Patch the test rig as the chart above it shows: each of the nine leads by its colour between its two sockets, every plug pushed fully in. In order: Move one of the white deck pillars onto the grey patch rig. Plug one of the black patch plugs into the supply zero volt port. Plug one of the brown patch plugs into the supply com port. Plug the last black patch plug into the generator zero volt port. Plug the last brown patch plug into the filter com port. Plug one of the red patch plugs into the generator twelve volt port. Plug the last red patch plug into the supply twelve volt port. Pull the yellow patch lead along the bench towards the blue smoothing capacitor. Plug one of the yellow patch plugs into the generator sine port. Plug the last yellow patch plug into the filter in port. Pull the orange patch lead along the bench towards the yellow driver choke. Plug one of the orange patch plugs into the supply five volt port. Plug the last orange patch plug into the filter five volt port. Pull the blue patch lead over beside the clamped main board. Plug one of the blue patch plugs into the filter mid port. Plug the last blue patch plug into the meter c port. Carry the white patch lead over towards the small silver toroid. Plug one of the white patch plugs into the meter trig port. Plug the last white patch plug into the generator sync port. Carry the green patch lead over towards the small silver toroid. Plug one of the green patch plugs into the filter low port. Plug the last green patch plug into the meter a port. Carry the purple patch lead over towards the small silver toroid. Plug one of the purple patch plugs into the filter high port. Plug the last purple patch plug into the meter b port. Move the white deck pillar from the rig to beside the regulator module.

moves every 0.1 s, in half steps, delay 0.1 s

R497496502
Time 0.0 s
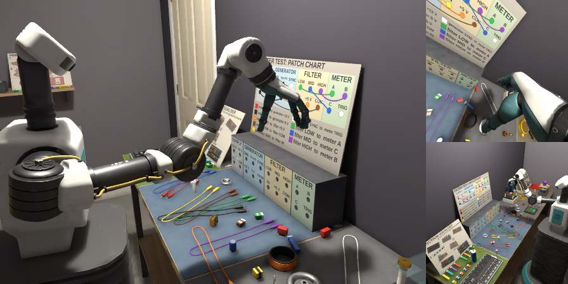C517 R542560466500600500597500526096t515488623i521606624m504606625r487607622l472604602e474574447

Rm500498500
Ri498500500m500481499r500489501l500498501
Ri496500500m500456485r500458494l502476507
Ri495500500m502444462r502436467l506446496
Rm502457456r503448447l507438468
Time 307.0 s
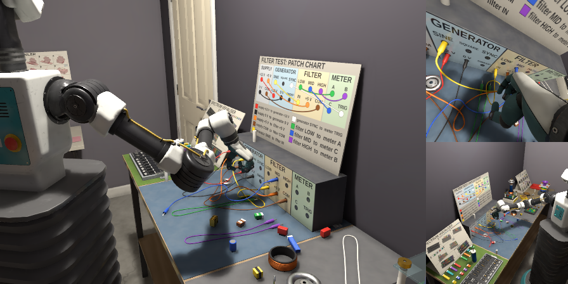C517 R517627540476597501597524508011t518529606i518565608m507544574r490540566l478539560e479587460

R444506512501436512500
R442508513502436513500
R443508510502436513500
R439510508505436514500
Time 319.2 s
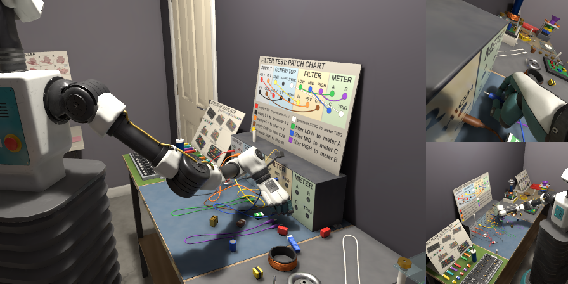C517 R556649500528595512539500408000t518535606i519556608m507545562r490543556l478543550e476590459

R505500504
R505498504
R504496502
R504494502
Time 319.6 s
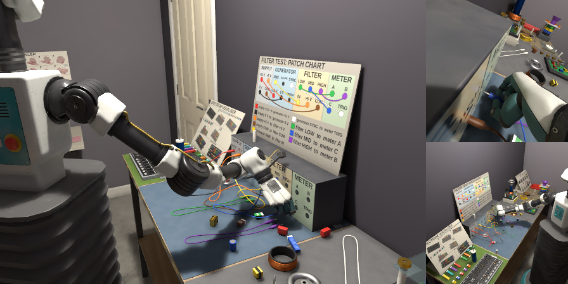C517 R558650500528595512539500408000t518535606i519556608m507545562r490543556l478543550e476591462

R502492503498500504500
R501492502496500508500
R501492502496498511500
R501492502497498510500
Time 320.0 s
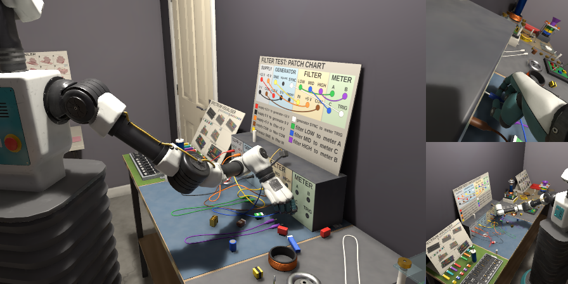C517 R559649501525596511539500408000t518535606i519556608m507545562r490543556l478543550e476591465

R501492502496500508500
R503494500496500505500t501510496i502490494
R501494502t502512494i503488492
Rt502514493i503486491
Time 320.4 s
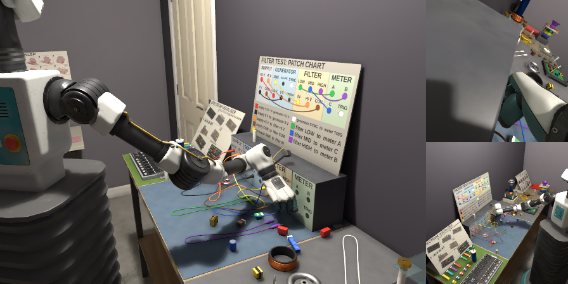C517 R559649501520598509539500408000t518535606i519556608m507545562r490543556l478543550e476590469

R500494503500500500500t502515492i503485490
Rt503517490i504483488
Rt503518489i504482487
Rt503518490
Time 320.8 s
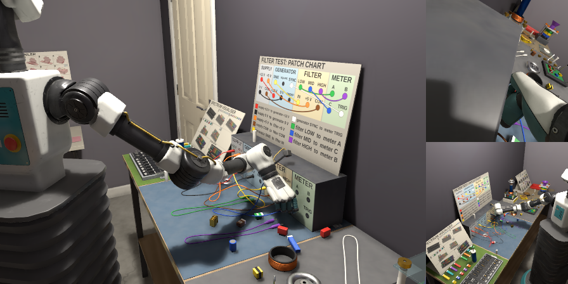C517 R559649501519598509539500408000t518536605i519556608m507545562r490543556l478543550e476590470

R501496502
R505496504
R506494505
R508494507
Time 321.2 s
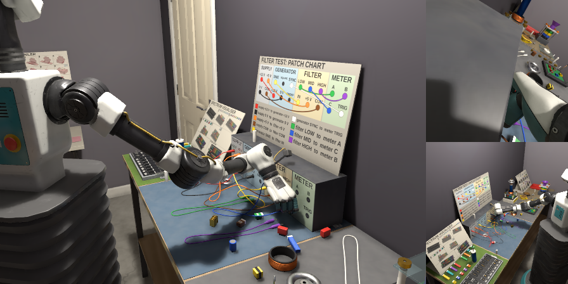C517 R560648501519598509539500408000t518536606i519556608m507545562r490543556l478543550e476590470

R508494507
R512494509
R513494510
R515494514
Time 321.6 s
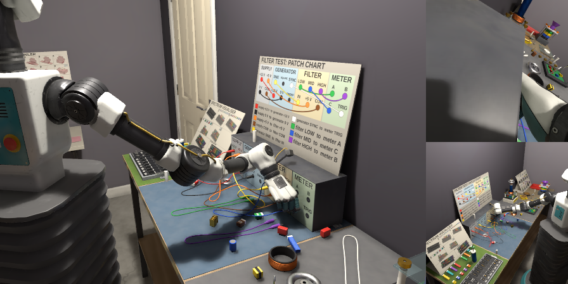C517 R561649502519598508539500408000t517536605i519556608m507545562r490543556l478543550e476589474

R517492513
R516494511
R513492510
R513492510
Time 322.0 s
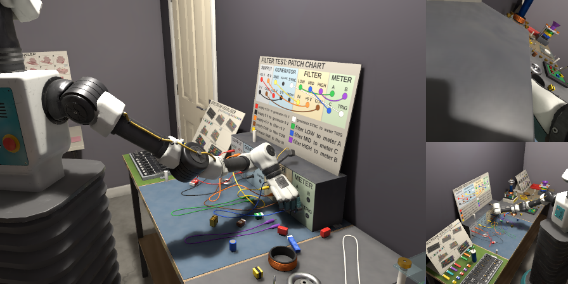C517 R562649502519598508539500408000t515536605i519556608m507545562r490543556l478543550e476588478

hold
R512490509
R510490510
R510492510
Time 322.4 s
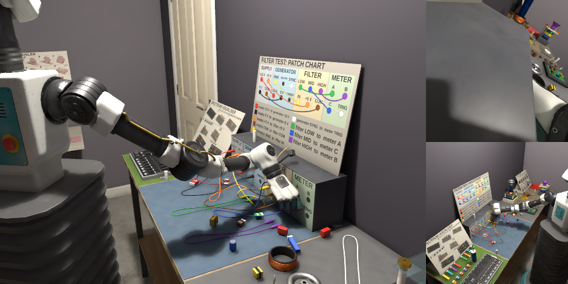C517 R563649502519598508539500408000t514536605i519557608m507545562r490543556l478543550e476588479

hold
hold
R504494505t504512494i503487493
R498494501500500500500t501503499i501497499
R497494500t500498500i500501500
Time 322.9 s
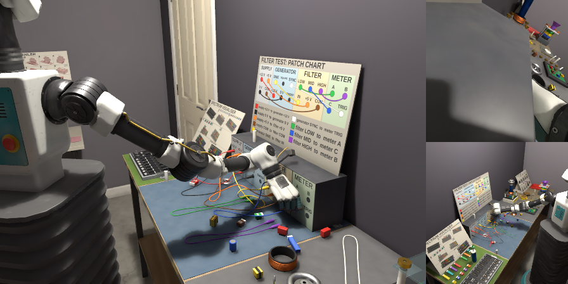C517 R563649502519598509539500408000t514536605i518557608m507545562r490543556l478543550e476588479

R498496501t500496502i500503500
Rt500494500i499507499m500500501r500499501l500499501
R494492499t502492501i499508499m500499505r500498503l501498504
R490486497t503496500m500499508r500497505l501497504
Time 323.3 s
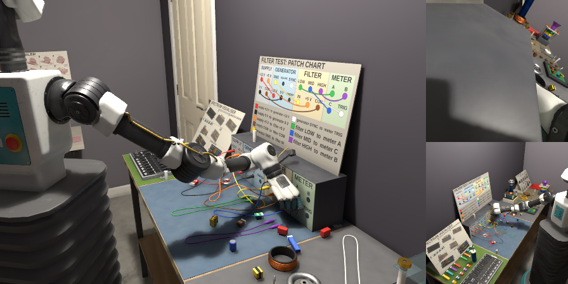C517 R563649503519598508539500408007t514531606i518562608m507545563r490543557l478542551e476588477

R489476496i500502500m500499508r500498506l501499504
R484458499500498500500t502501500m500500506r500500504
R475440506500494500500m500500504r500500502l500500502
R462428526499482498500r500500502
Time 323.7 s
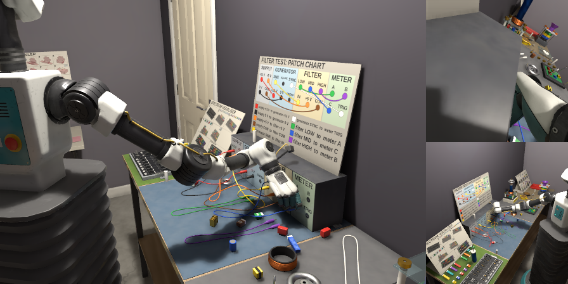C517 R561643503519598508539500408012t517528606i518566607m507544572r490541563l479540555e477588472

R451424548497472500500m499500502r500500502l500500502
R449426565496466501500r500500502l500500502
R452428573496464501500r500500502
R454432576496462498500l500500501
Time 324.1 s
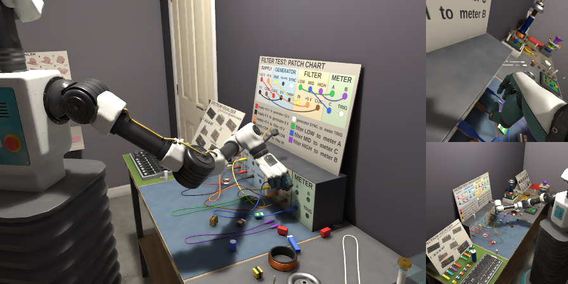C517 R552629512518598510556498417011t517529606i518566608m506544574r490541565l478540558e480586464

R455436578498462497500l501500501
R460440577499462498500
R464444576500462500500
R470450577503462500500l500499501
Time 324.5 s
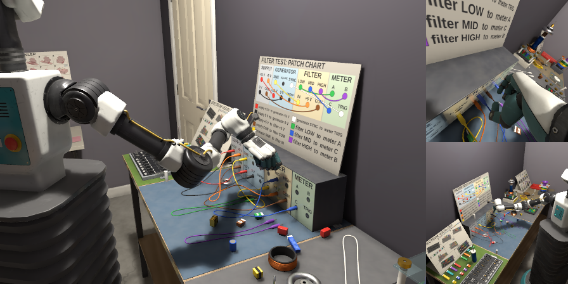C517 R544617528516598512575496434011t517529606i518566608m506544574r490540566l479540559e478588468

R475454578504462499500
R481456576504462499500
R485458571502466499500
R489466556502472499500
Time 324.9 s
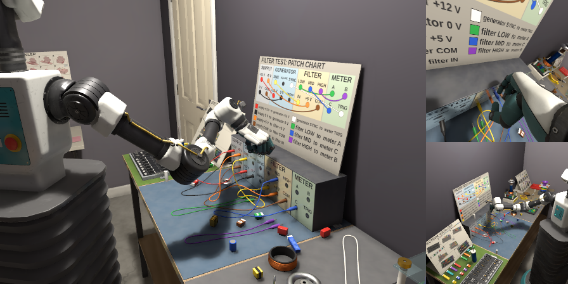C517 R540609543512598518590497456011t517529606i518566608m506544574r490540566l479539560e476589476

R489474543502480499500
R494484522502488499500
hold
hold
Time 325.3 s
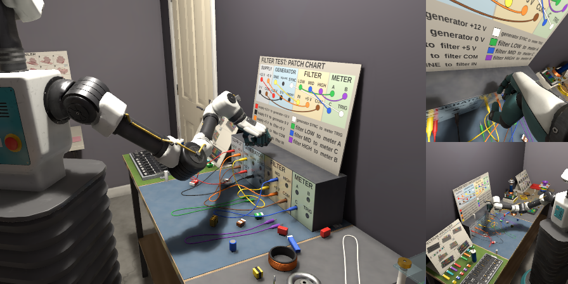C517 R539605551510597520594497467011t517529606i518566608m506544574r490540566l479539560e474590483

hold
hold
hold
R498496497
hold
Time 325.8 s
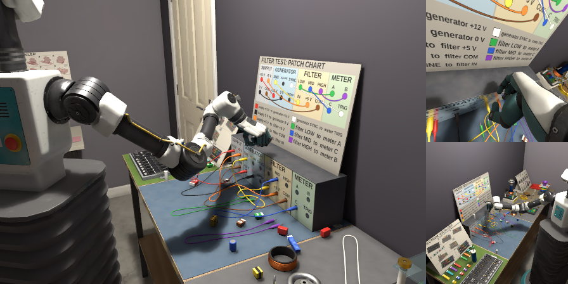C517 R539605551511597520594497467011t517529606i518566608m506544574r490540566l479539560e474589482

hold
hold
hold
B499497496
B496492490
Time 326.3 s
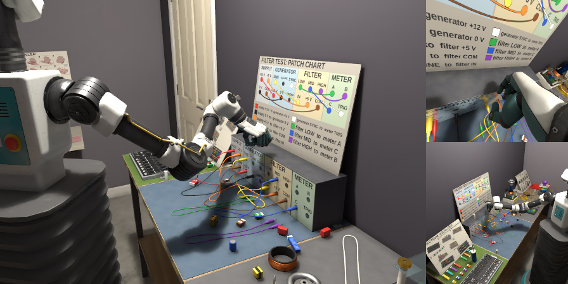C517 R539605550511597520594497467011t517529606i518566608m506544574r490540566l479539560e474589482

B493486482
B491480475
B488475468
B486471463
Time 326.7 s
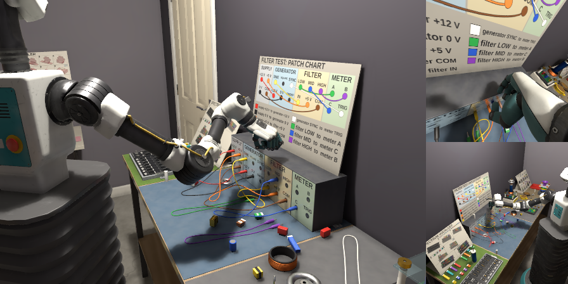C517 R549605536512597520592496462011t517529606i518566608m506544574r490540566l479539560e479589473

B484467458
R493494500 B482464454
B481463452
B481462451
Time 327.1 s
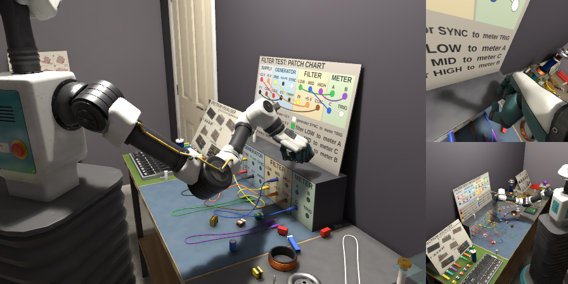C517 R569605503514597518587497451011t517529606i518566608m506544574r490540566l479539560e491589450

B481462451
B482463453
B483465455
B484468458
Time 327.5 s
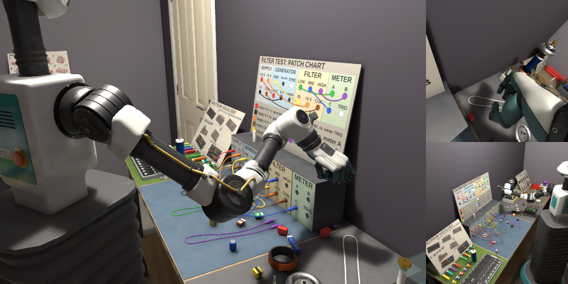C517 R585605463516597516579497439011t517529606i518566608m506544574r490540566l479539560e501589422

B485471462
B488475468
B491480475
B494486482
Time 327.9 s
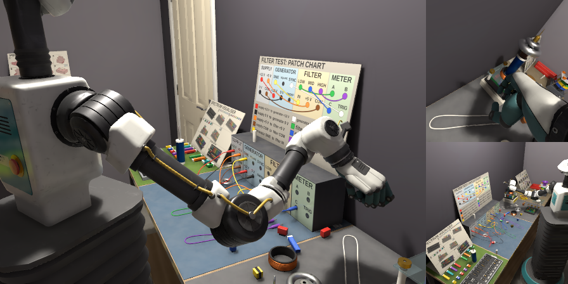C517 R593605432518597514572497431011t517529606i518566608m506544574r490540566l479539560e506589399

B496492489
hold
hold
hold
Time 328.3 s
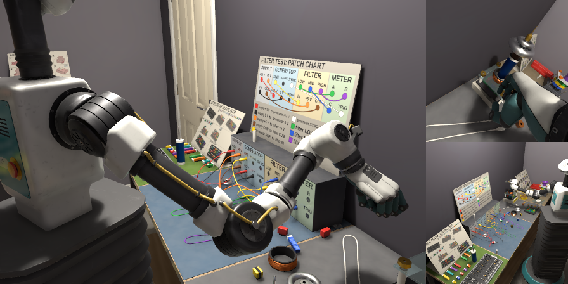C517 R595605424519597514570497429011t517529606i518566608m506544574r490540566l479539560e506590392

hold
hold
hold
hold
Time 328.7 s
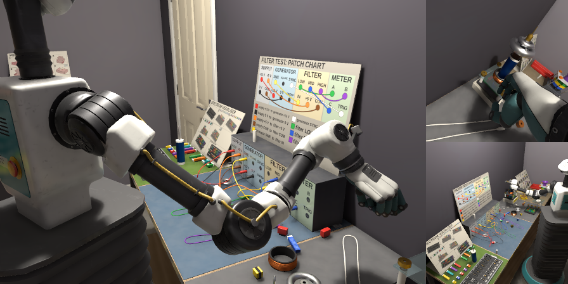C517 R595605425518597514570497429011t517529606i518566608m506544574r490540566l479539560e507589392

hold
hold
hold
hold
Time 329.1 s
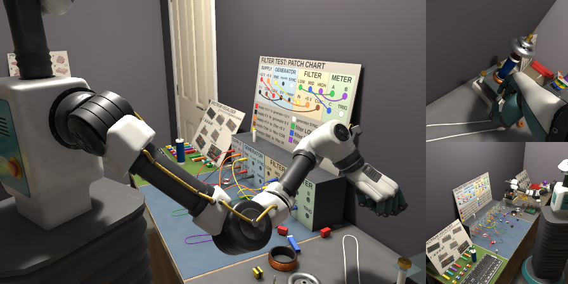C517 R595605425519597514570497429011t517529606i518566608m506544574r490540566l479539560e507589392

R498510511500492500500
R499528526501482502500
R499548543501472502500
R498558554501466502500
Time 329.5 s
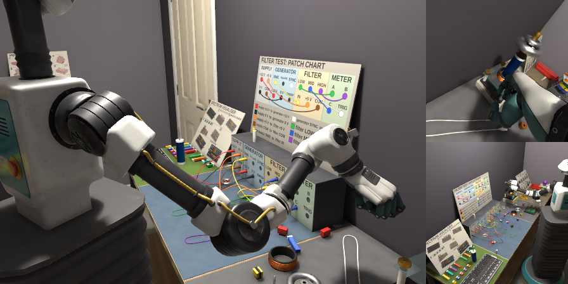C517 R595609428517597515576497435011t517529606i518566608m506544574r490540566l479539560e506590392

R497568560503462500500
R497570560503462500500
R497572557504462499500
R496572558504462499500
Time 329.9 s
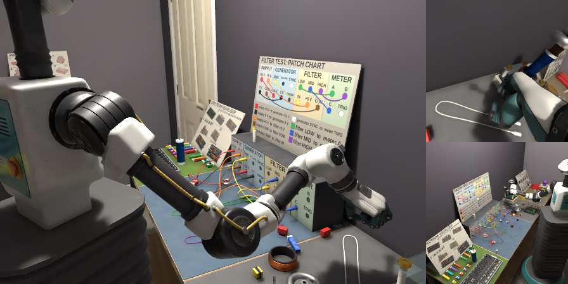C517 R595623440511597520590499456011t517529606i518566608m506544574r490540566l479539560e502595396

R496568558503462500500
R497562560503462500500
R496560558503462500500
R493562555504466499500
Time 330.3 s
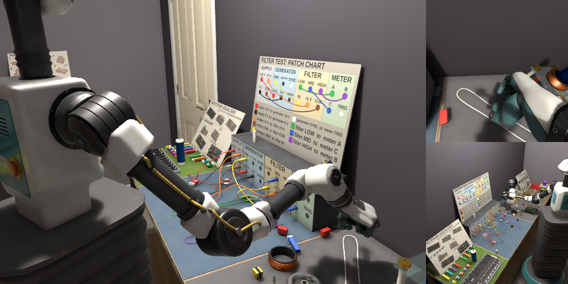C517 R594637451504597524598500481011t517529606i518566608m506544574r490540566l479539560e498599402

R494554542503476498500
R493544525502486499500
R496524511
hold
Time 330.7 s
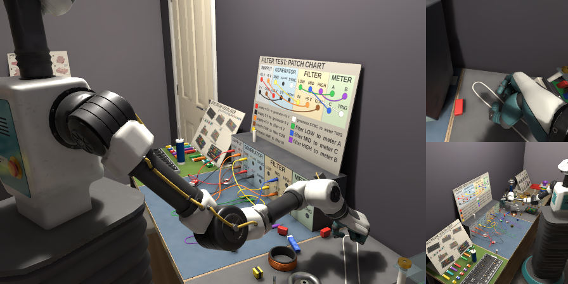C517 R593648459501597526600501496011t517529606i518566608m506544574r490540566l479539560e497600408

hold
hold
R496522518500498497500
R496544538
R493550540
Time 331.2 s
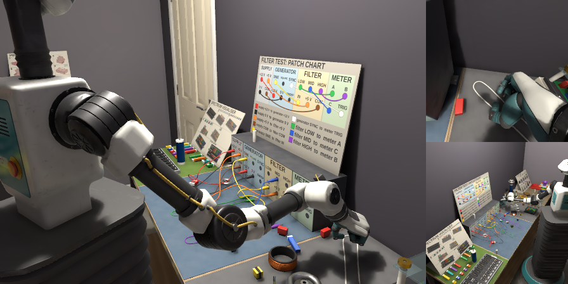C517 R594650460501597526600500496011t517529606i518566608m506544574r490540566l479539560e496600410

R496534525
R496524508
R496516501
hold
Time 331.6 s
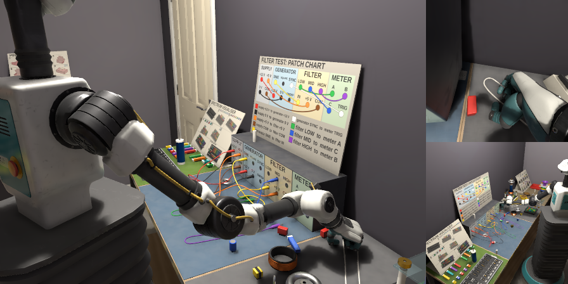C517 R593659465501597526600500497011t517529606i518566608m506544574r490540566l479539560e496599418

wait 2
R497500500
hold
Rt499500501
Rt499504501i500495500
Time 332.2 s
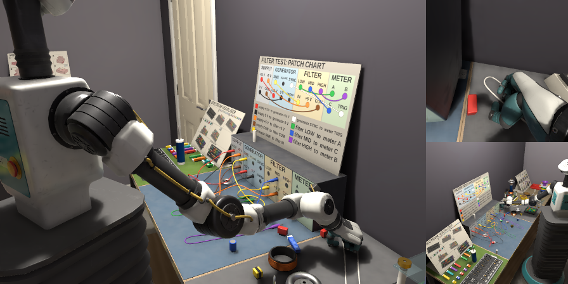C517 R593659465502597526600499497011t518529606i518566608m506544574r490540566l479539560e496598418

hold
hold
Rt500503500i501495500
Ri501495500
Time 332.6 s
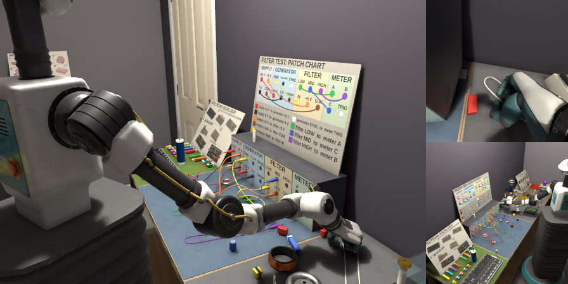C517 R593659465502597526600499497006t518532606i518561608m506544574r490540566l479539560e496598419

Rt500498500i501495500
Rt500496500i500495500
Ri500495500
Ri500495500
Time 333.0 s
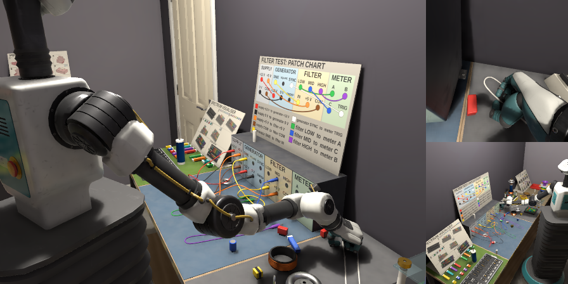C517 R593659465502597526600499497003t518531605i519556608m506544574r490540566l479539560e496598419

R494502499i501495500
hold
Ri501496499
Rt500500501i500499500
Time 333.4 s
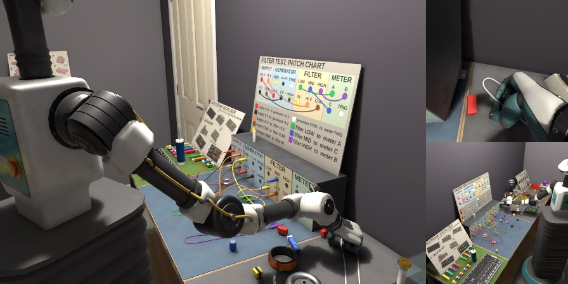C517 R593660465502597526600499497002t518530605i520550608m506544574r490540566l479539560e496598419

R496502501t500503500i500498499m500500498r500500498l500501498
Ri500498499m501500497r500500497l501500497
Rt500503500
R497502500t499502500i500498499m500500497r500500497l501500498
Rt499502501i500498499m500500497r500500497l500500498
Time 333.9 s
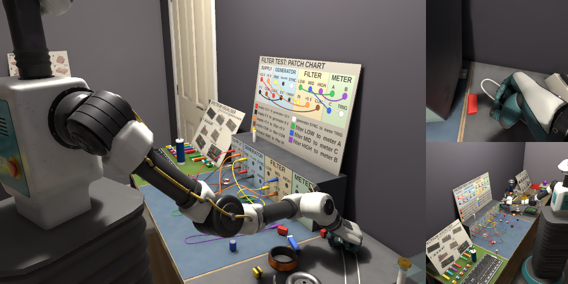C517 R593660465502597526600499497000t518534605i520548606m507544571r490540563l479539557e496598419

Rm500500497
Rt500502500i501497498m500500497r500501498l500501498
Rt500502500i501496498
Rm500500498r500501498
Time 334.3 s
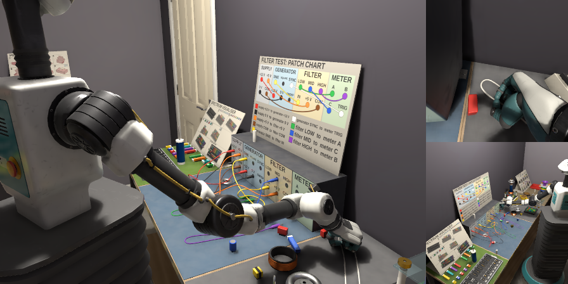C517 R593660465502597526600499497000t518535605i520549607m507544568r490541560l479540555e496598419

hold
Rt500502499
hold
hold
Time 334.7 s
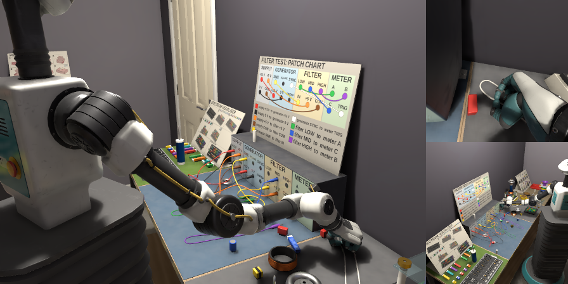C517 R593660465502596526600499497000t518535605i521548607m507544566r490541559l479540554e496598419

hold
hold
hold
hold
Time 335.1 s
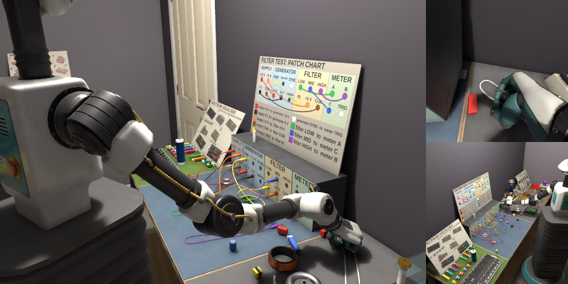C517 R593660465502596526600499497000t518535605i521548607m507544566r490541559l479540554e496598419

hold
hold
hold
hold
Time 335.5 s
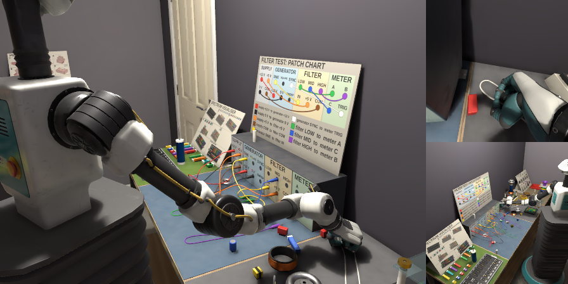C517 R593660465502596526600499497000t518535605i521548607m507544566r490541559l479540554e496598419

R499490498503500500500
R496480495504502502500
R497464492506502501500t500502500
R496450491506500501500i500497498m500500501r499500501
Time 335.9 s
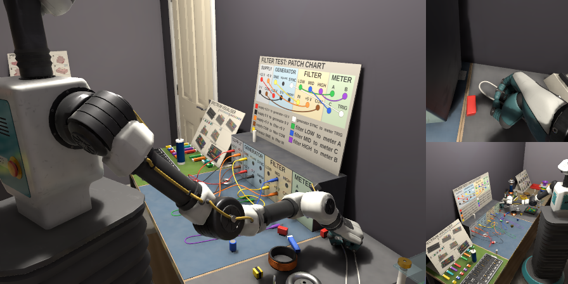C517 R593658465501596528600500496000t518535606i521548608m507544566r490541559l479540554e496599417

R493434488506498501500
R493422483506496501500l500500501
R492410479m500500501
R491402474503496500500
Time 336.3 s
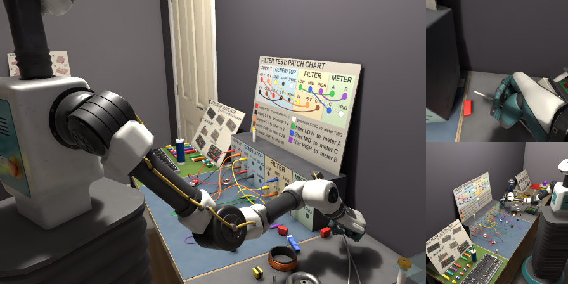C517 R592645462501595531600500497000t518535606i520548608m507544567r490541560l478540554e496600409

R490396473503494500500
R489396471501492502500
R487394472500492500500t500503499
R485396474500494500500i500496497l501500499
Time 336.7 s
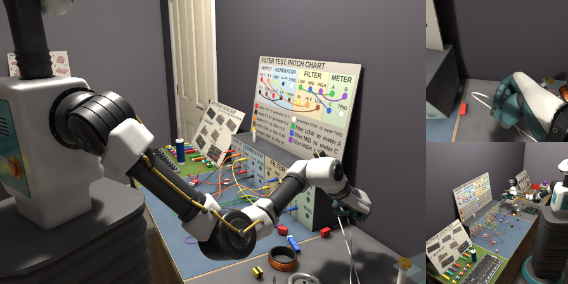C517 R591626457499595532600500501000t518535606i520548608m507544568r490541560l478540555e500597397

R483396473498492501500m500500499
R481396471497490502500r500501499
R480396473495490504500
R477398472495490504500
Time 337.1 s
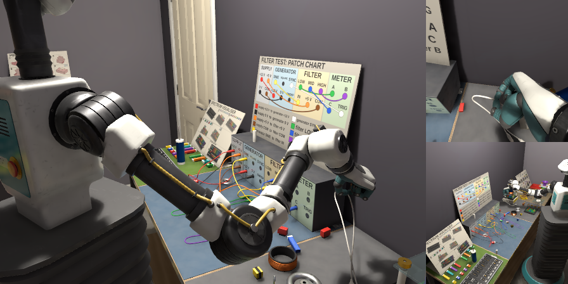C517 R587606451497595531600501507000t518535606i520548608m507544567r490542560l479540554e506589385

R477396475494490505500
R475396473492490506500
R477398475492488506500
R475396473492486506500
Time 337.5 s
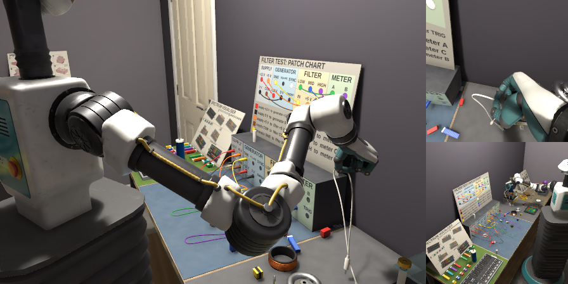C517 R583586446493596526599504513000t518535606i520548608m507544567r490542559l479540554e512575376

R471398477493484508500
R463400480494480509500
R452408488496472511500
R444414494497466510500t500502499i501497497
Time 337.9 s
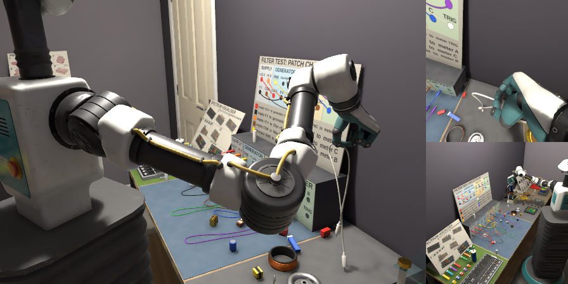C517 R577567441485597520596510525000t518535606i520548608m507544567r490542559l479540554e516560369

R435424503497462510500
R432432508499460508500t500503499i501496497
R426444518500458507500
R425454520501460504500
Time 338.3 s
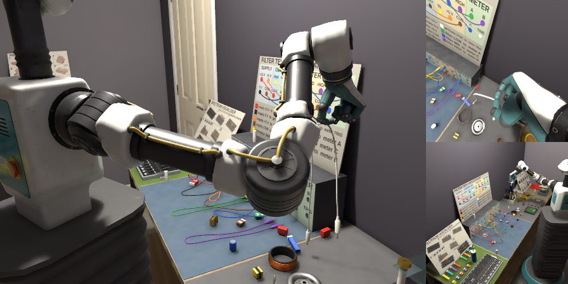C517 R564553441475596513586515549000t518536606i520548608m507544567r490542559l479540554e518552369

R419464528501460502500
R412472535503458500500
R407484542504460499500
R404490546504462499500
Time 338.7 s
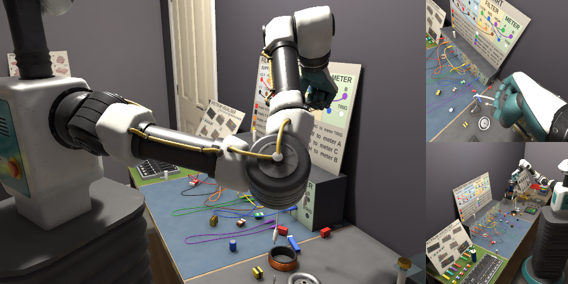C517 R547547446472596507569515571000t518536606i520548608m507544567r490542559l479540554e519550370

R404496549506464498500
R402496550509466498500
R404496549509468498500
R403496547510468500500
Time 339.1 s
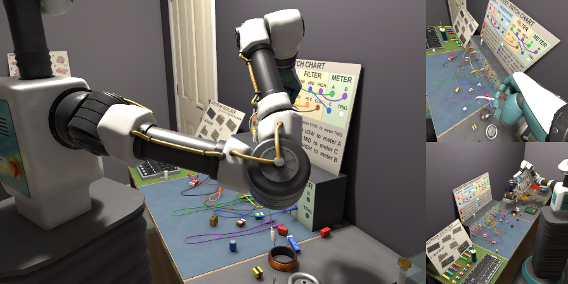C517 R528547455472596504550511586000t518536606i520548608m507544567r490542559l479540554e520553374

R402496545510466503500
R401496541509466506500
R401496538509464508500
R405498536508464511500
